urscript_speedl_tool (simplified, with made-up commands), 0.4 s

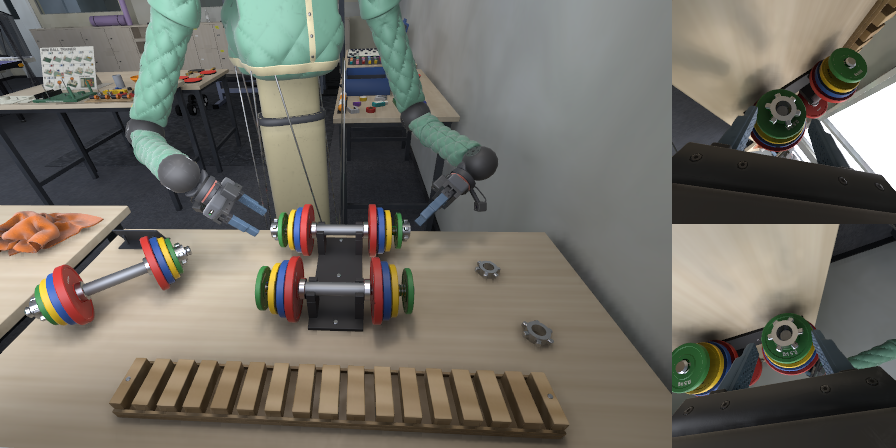R -217 460 646, 74 67 1, 7 -8 99, 72. L 208 467 649, -74 47 -47, -5 -75 -66, 68. Base. Camera 1365, -2 59 80, 100 3 0

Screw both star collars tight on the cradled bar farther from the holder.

right: speedl(in_tool([-0.035, 0.066, -0.008, 0.45, 0.74, -0.21]), a=5)
right: rq_move(201)
left: speedl(in_tool([-0.048, 0.088, 0.007, 0.45, 0.92, -0.20]), a=5)
left: rq_move(201)
set_base([0.000, 0.000, 0.000])
